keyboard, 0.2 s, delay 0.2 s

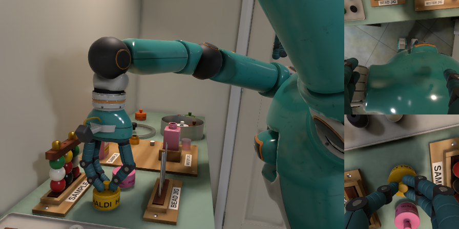R -106 244 436, 1 100 -1, -97 1 26, 4, tips 0 -12 145, 12 9 146, -12 10 147. L 214 -29 495, 1 100 -1, 24 1 97, 126, tips 0 75 145, 12 -74 147, -12 -74 147. Base. Camera 1154, 2 22 97, 100 -8 0

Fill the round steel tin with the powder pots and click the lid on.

R> d1 r33 w3 i1 q1 x4
